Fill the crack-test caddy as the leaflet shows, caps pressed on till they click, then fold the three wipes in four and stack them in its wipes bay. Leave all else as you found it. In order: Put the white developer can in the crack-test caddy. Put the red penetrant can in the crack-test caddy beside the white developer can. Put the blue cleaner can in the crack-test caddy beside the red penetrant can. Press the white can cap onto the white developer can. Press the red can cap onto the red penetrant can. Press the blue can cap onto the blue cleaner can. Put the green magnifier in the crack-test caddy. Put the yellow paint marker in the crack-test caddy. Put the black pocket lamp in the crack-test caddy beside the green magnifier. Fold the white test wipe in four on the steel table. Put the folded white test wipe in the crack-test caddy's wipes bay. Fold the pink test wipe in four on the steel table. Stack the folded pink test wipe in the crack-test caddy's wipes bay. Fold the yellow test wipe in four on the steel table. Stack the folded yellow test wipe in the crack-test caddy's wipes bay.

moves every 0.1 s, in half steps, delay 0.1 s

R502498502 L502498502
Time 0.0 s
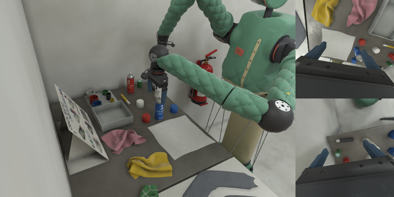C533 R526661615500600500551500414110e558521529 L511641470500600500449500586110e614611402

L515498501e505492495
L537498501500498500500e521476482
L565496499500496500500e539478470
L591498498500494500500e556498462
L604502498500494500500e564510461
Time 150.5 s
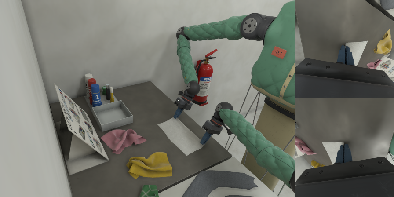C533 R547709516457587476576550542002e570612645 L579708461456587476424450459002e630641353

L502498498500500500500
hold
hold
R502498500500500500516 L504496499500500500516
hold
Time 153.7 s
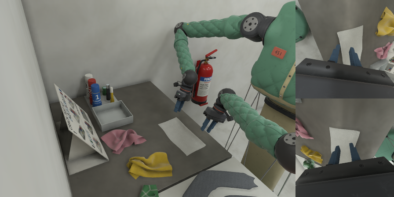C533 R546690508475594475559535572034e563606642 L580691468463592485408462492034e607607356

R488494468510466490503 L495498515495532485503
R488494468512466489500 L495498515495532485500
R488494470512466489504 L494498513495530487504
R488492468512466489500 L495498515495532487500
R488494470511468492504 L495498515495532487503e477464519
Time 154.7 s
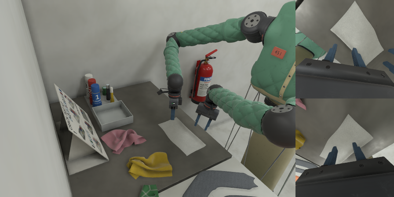C533 R538689492505599490508509599051e548618620 L575692476481598491414488549051e596590365

R493500473513468491503 L494500511493532487503
R496504470511468492500 L491502514496532489500
R500510467509466492500 L485506517496532489500
R506522460505464497500 L474516525496532493500
R511536455502464500500 L463526532500532498500
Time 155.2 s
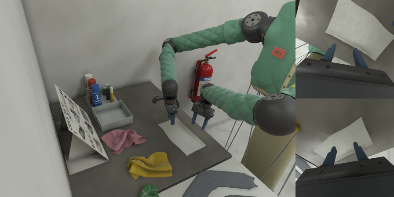C533 R536691484514599503478501598054e541625606 L572694479490599490431500573054e591586373

R521546453500464500500 L460536534500532500500
R526550456500466500500 L461540530500532500500
R520550469500476502500 L473542520500522502500
R511544484500488502500 L486540511500510502500
R507534493 L496532503
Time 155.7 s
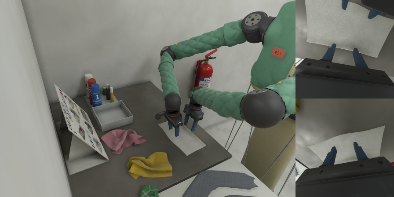C533 R540704474513599507452500588054e540633594 L562704487488599493451500587054e587591382

R504524499 L502524502
R502512502
L504502499
L502498500
R504496499
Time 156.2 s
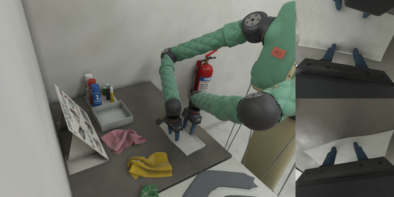C533 R540709474512599507452500588054e540635594 L562709487488599493451500587054e587593382

hold
hold
R502502500 L504502499
R502508500 L504508499
R502512500 L502512500
R502510500 L502510500
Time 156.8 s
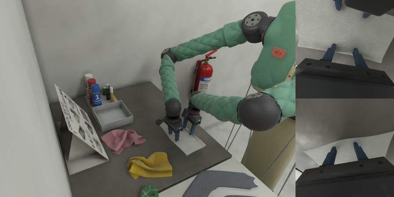C533 R540710474513599507452500588054e541635594 L562710487488599493451500587054e587595383

R504506499 L504506499
hold
hold
hold
R502504500500500500493 L502504500500500500493
hold
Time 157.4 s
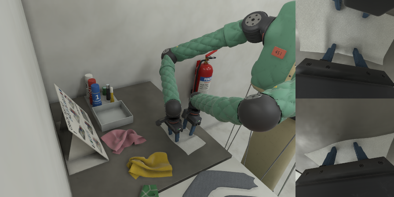C533 R540711474512599507452500588054e541636594 L562711487488599493451500587054e587595383

hold
L504504497
R504504499500498500497 L504504497500500500496
hold
R504504499500500500494 L504504499500500500495
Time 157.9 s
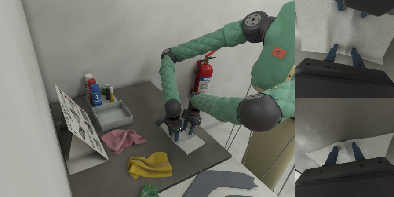C533 R540711474512599507451500587044e541636594 L562711487488599493451500587044e587595383

hold
R504504499500500500496 L504504499500500500495
hold
R502504500500500500495 L504504499500500500496
hold
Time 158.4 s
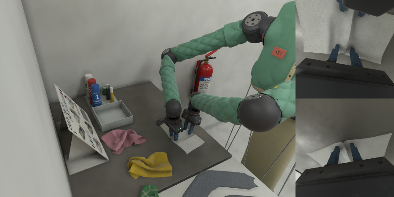C533 R540711474512599507452500587030e541636594 L562711487488599493451500587031e587595383

R502504500500500500496 L504504499500500500495
hold
R504504499500500500495 L504504499500500500495
hold
R504504499500500500495 L504504499500500500495
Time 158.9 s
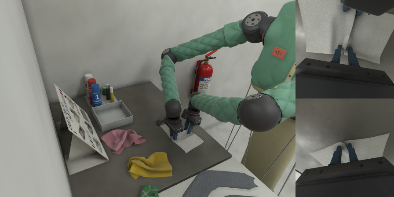C533 R540711474512599507452500588021e541636594 L562711487488599493452500587021e587595383

hold
R502504502500500500495 L502504500500500500495
hold
R504504499500500498497 L504504499500500500496
hold
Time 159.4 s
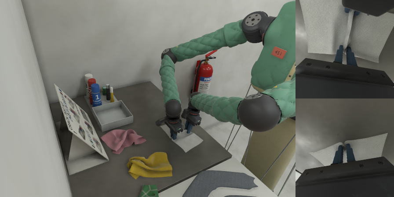C533 R540711474512599507452500588008e541636594 L562711487488599493452500588008e587595383

R504504499500500500497 L504504499500500500497
hold
hold
hold
hold
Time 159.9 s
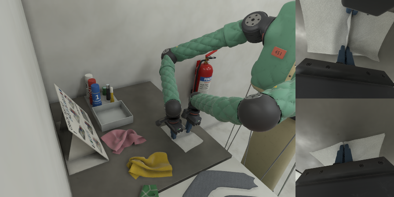C533 R540711474512599507452500588003e541636594 L562711487488599493452500588003e587595383

hold
hold
hold
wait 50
R502492500 L504492497
R502480500 L504480497
